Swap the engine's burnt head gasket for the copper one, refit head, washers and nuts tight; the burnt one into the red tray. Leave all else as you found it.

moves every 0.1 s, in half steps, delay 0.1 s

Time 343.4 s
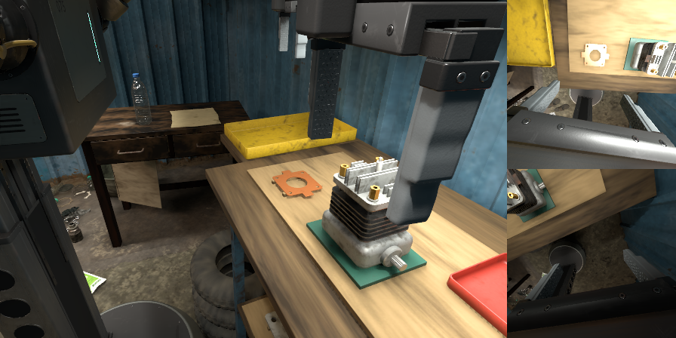C529 R519527298500600500521500402110e464446270 L522525430500600500521500402110e471451466

hold
R500504500 L500504500
R500516500e500516500 L500516500e500516500
R500530500e500532500 L500530500e498532499
R500544500e500544500 L500546500e500544500
R500554500e502548497 L500554500e504550505
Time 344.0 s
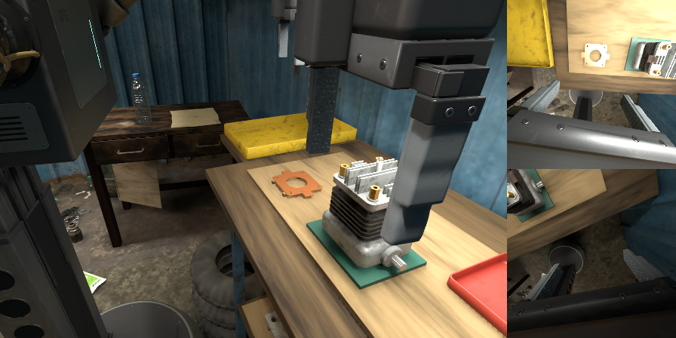C529 R519531298500600500521500402110e464449270 L522529430500600500521500402110e471454467

R500552500e502548497 L499552502e504548505
R499544502e500544500 L499544502e501544503
R499542502e500542500 L500542500e500542500
R497542501e500542500 L500542500e500542500
R500540500e500542500 L500542500e500542500
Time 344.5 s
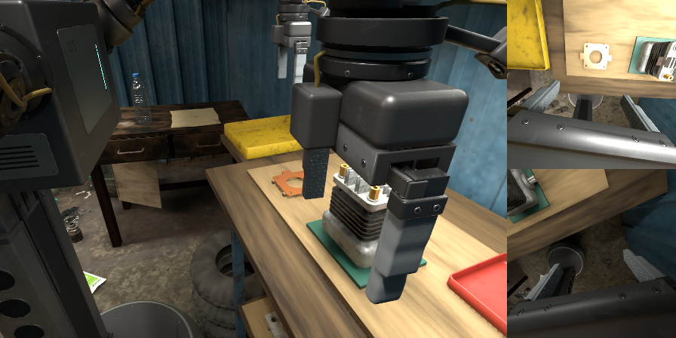C529 R519544299500600500521500402110e465461270 L522542430500600500521500402110e471466467

R500540500e499542502 L500540500e498542499
R500542500e499542502 L500540500e498542499
R500536500e497540501 L499536502e497540498
R500524500e496532502 L497526501e496530495
hold
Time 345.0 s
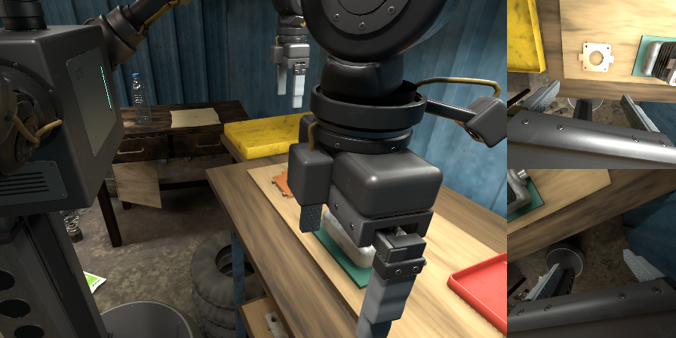C529 R519554298500600500521500402110e465472270 L523552431500600500521500402110e471477467

hold
L500498500
hold
hold
B500500501
B500500508
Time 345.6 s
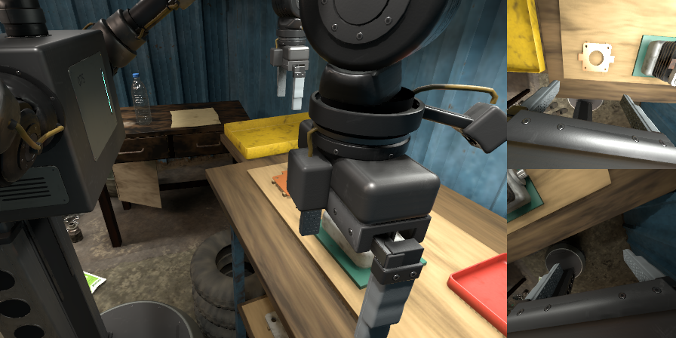C529 R519555298500600500521500402110e464473270 L522553430500600500521500402110e471479466

B500500520
L500500504 B500500532
R501498506 B500500543
B500500553
R500500504 L498500503 B500500562
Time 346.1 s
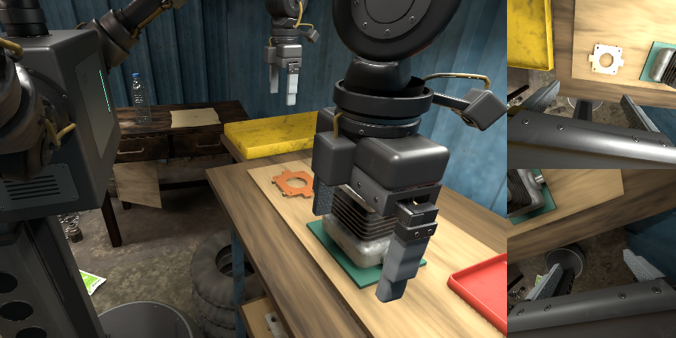C529 R527555310500600500530500405110e475473278 L518553442500600500530500404110e463479473

B500500567
B500500572
R499498502 B500500576
B500500576
L499500502 B500500574
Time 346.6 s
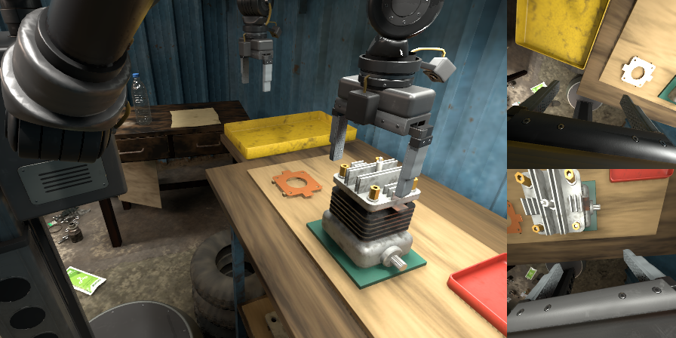C529 R543555349500600500554500416110e501473304 L500553474500600500553500416110e439478490

R500500500 B500500570
B500500567
B500500560
R498500499 B500500549
L499500497 B500500539
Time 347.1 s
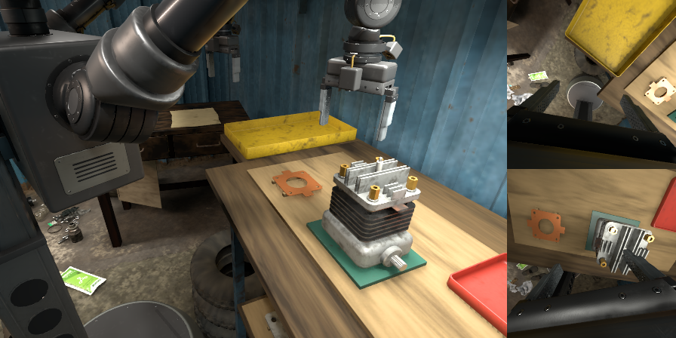C529 R549555391500600500574500433110e520473336 L474553500500600500574500432110e411478499

R500500496 B500500528
L502500497 B500500516
R502500494 L504500498
hold
hold
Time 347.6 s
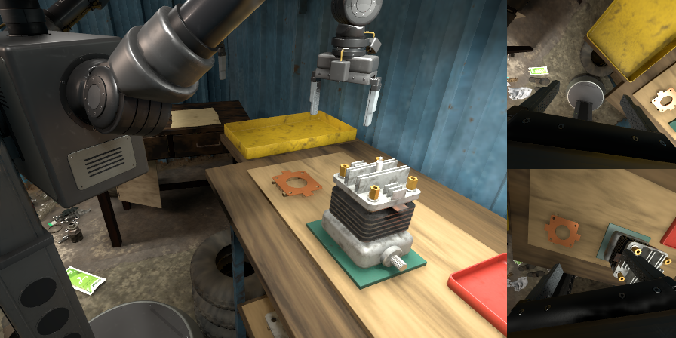C529 R548555405500600500580500440110e524473348 L464553507500600500580500439110e401479501

hold
hold
R509506489500510500460
R523514472500522500460e501504484
R540522452500536500460e500508474
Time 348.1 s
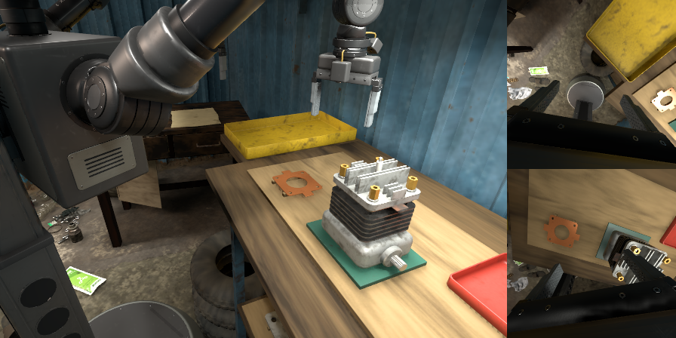C529 R548555404500600500578500438110e525474347 L464553507500600500580500439110e402479500

R551528438500546500460e505520465
R556532431500552500460e506524464
R554532435498550499460e503518469
R543524447499540497468e503514476
R529518462498530499500
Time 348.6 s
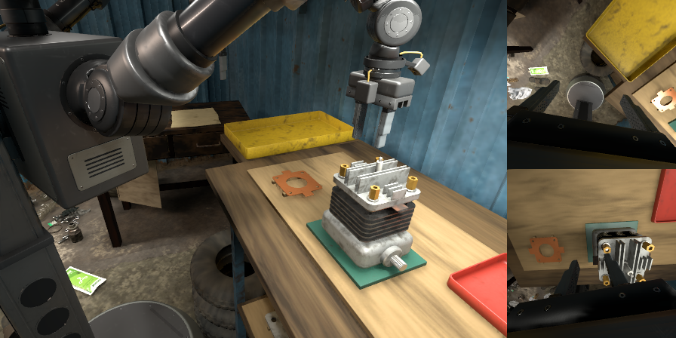C529 R561562389499600500548500412038e525478339 L464553507500600500579500439110e402479500

R515508481500516500500
hold
hold
hold
hold
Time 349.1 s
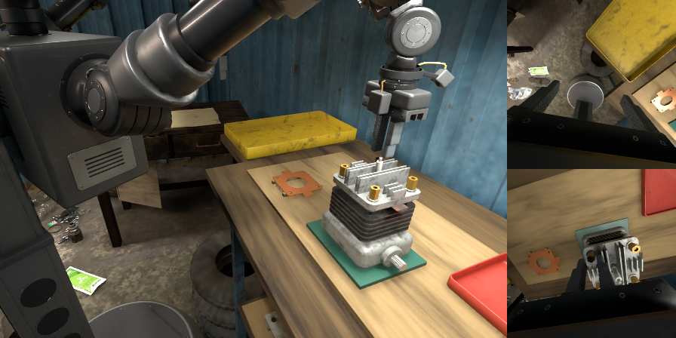C529 R565565384500600500536500407021e526480336 L464553507500600500580500439110e402479501

hold
hold
R499498502
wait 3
R498512499
R498522499
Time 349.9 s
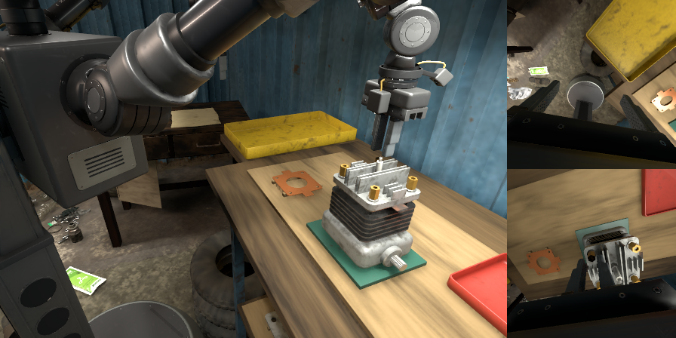C529 R565565384500600500536500407021e526480337 L464553507500600500580500439110e402479500

R498528499
R499526502
R497516501
hold
hold
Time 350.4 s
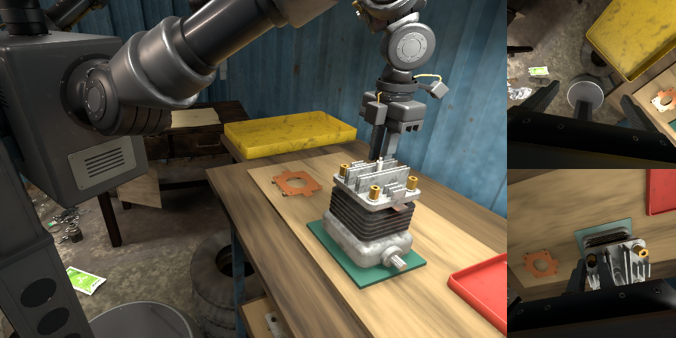C529 R564570384500600500536500407021e528483336 L464553507500600500580500439110e402479500

R500498500500500500479
hold
hold
hold
hold
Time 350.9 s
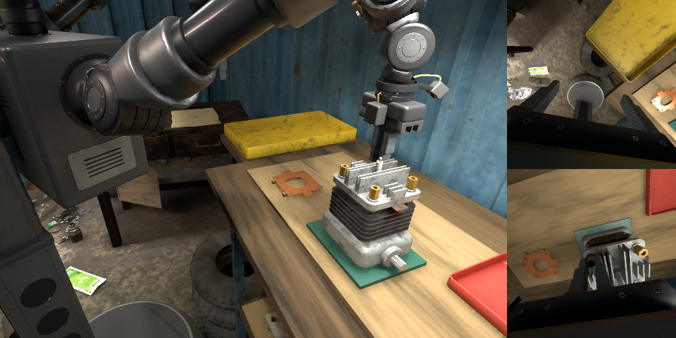C529 R564570384500600500536500407014e528483336 L464553507500600500580500439110e402479500

hold
R500500500500454500500
R500500500500408500500
R499500502500386500500
R499500502500386500500
R499500502500386500500
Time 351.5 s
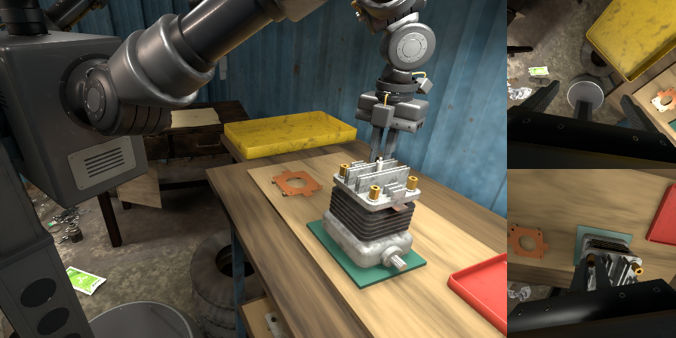C529 R564570384500600500577500436013e527481337 L464553507500600500580500439110e402479500

R499500502500384500500
R499500502500384500500
R499500502500384500500
R499500502500384500500
R499500502500386500500
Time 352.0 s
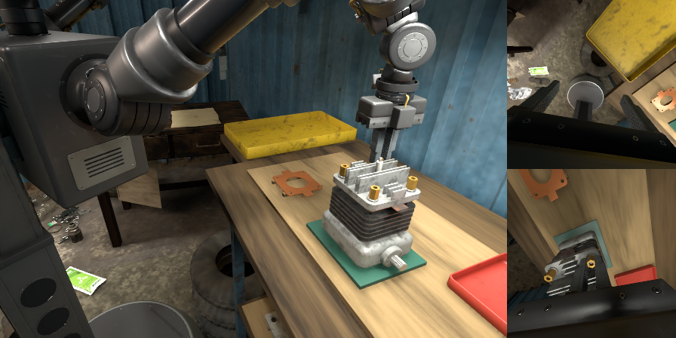C529 R564570384500600500595500533013e525476340 L464553507500600500579500439110e402479501

R499500502500384500500e486478517
R499500502500386500500
R497500501500384500500e494492506
R497500501500384500500
R497500501500386500500e501500498
